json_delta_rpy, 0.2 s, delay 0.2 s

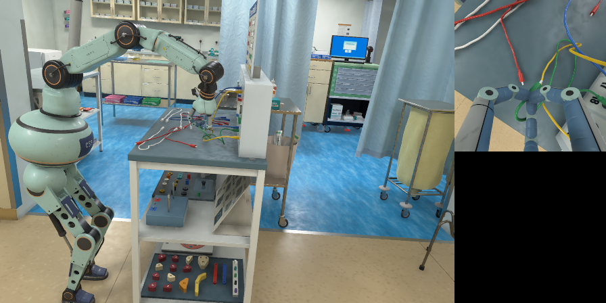R 572 -96 957, -15 36 -92, 98 16 -10, 1, tips 0 -9 134, 5 3 130, -8 7 134. Base. Camera 667 -1475 1336, 2 94 -33, 100 1 7

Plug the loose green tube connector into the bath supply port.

{"arm": {"position": {"x": 9.7, "y": 1.4, "z": -1.5}, "rotation": {"roll": 2.2, "pitch": -0.1, "yaw": -11.5}, "grip": 0.00, "thumb": {"thumb_x": 0.0, "thumb_y": 1.0, "thumb_z": -0.6}, "index": {"index_x": -1.0, "index_y": -1.1, "index_z": -1.0}, "middle": {"middle_x": 1.0, "middle_y": -1.0, "middle_z": -1.0}}}
